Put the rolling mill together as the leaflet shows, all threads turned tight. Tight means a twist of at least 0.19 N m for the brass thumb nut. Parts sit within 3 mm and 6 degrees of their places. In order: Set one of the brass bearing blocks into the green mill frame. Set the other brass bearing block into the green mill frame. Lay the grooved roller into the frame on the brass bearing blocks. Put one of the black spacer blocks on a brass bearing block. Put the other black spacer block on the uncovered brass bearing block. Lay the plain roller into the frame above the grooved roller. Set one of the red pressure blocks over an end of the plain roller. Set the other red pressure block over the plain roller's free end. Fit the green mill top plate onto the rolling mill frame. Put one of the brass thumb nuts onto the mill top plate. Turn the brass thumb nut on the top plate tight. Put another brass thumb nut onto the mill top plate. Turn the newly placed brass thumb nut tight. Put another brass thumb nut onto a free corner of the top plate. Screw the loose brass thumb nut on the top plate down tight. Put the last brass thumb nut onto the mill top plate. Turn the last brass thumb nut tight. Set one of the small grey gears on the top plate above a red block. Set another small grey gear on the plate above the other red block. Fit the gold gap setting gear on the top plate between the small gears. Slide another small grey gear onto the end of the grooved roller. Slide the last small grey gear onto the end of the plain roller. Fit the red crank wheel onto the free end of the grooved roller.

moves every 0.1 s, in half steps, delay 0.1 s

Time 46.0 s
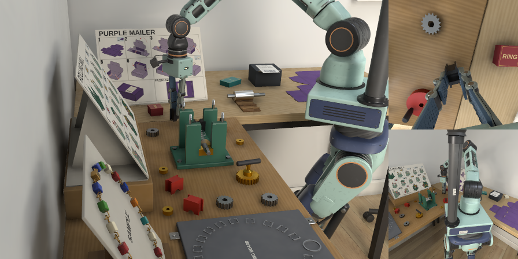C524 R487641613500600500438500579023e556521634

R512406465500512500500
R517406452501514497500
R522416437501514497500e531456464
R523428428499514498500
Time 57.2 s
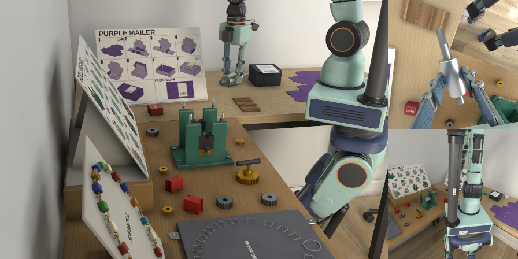C524 R534617627500600500576500435038e594487607

R467460403498466501500
R466462401500466500500
R467466403500468500500
R464466402498468501500
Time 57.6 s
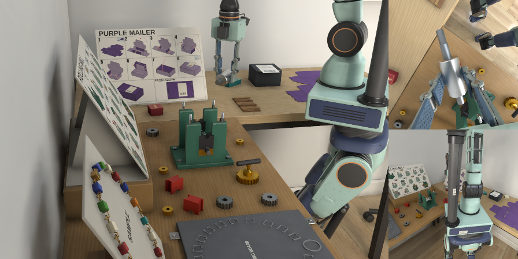C524 R526610605500600500590500456038e596486600

R464470402498468501500
R464474400500468500500
R465480398500468500500e466510497
R465486398499466503500
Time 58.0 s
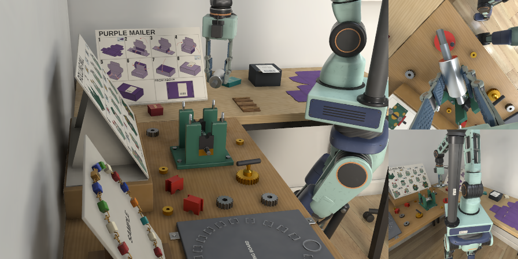C524 R518604583501600501598499479038e592487597

R465496400499466503500
R466506401498468501500
R469528413498470501500
R475546428498470501500
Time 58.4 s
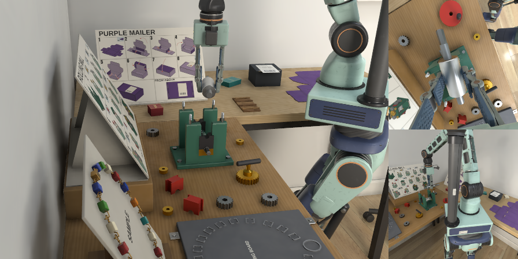C524 R511606561500600500600500505038e581490595

R484550457500476500500
R493542483500484500500
R499522498498492501500
hold
